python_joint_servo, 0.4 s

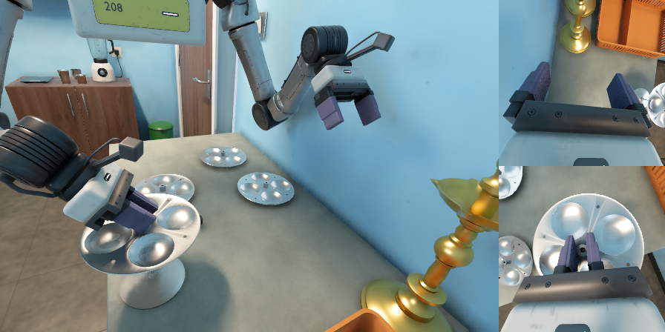R joints 12 22 -29 106 56 -71 137, 448 -76 166, 18 68 -71, 97 -25 0, 17. L joints 9 20 3 129 18 -92 10, 490 317 326, 72 0 -70, 0 -100 0, 94. Torso joints 512. Camera 793 -79 448, -76 44 -48, 45 89 9
right.servo_j([0.215, 0.389, -0.507, 1.853, 0.978, -1.236, 2.398])
right.gripper.move(0.017)
left.servo_j([0.163, 0.350, 0.058, 2.259, 0.313, -1.607, 0.177])
left.gripper.move(0.094)
torso.move(0.512)

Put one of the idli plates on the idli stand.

right.servo_j([0.199, 0.383, -0.512, 1.809, 0.979, -1.200, 2.354])
right.gripper.move(0.000)
